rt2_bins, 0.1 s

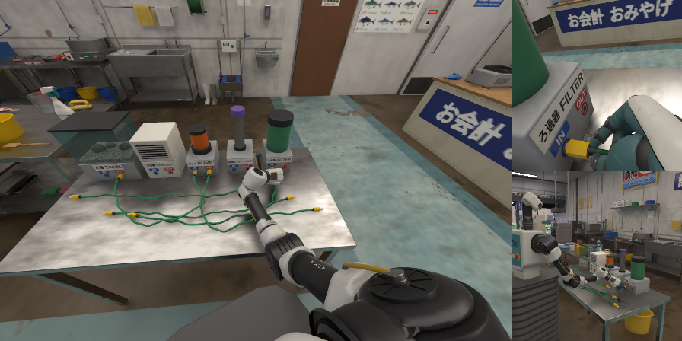R 616 -378 46, 69 -26 -68, -35 -94 0, 0, tips 7 41 123, 15 60 127, 7 44 67, -10 41 59, -21 40 54. Base. Head -24 42. Camera 79 -36 660, 66 -30 -69, -41 -91 1

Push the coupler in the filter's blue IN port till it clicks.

0 129 128 129 128 128 128 255 128 129 127 128 127 127 128 128 128 128 128 128 128 128 128 128 128 128 128 128
